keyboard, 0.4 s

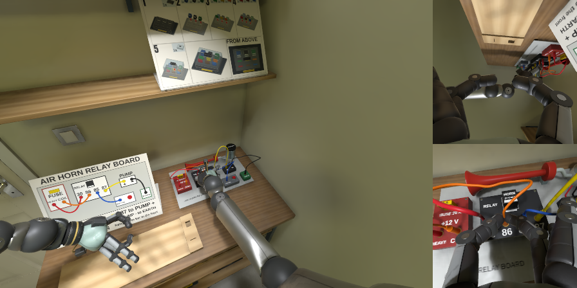R -65 716 601, -23 62 75, 95 -1 31, 0, tips 0 -10 145, 23 87 141, 0 7 146, -23 79 145. L -282 604 264, 67 67 33, -43 -1 90, 21, tips 0 20 129, 23 -103 129, 0 -19 130, -23 -103 129. Base. Camera 791, 0 64 77, 100 0 0

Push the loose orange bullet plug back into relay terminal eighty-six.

R> a1 r3 thumb 0 1 0 L> x1
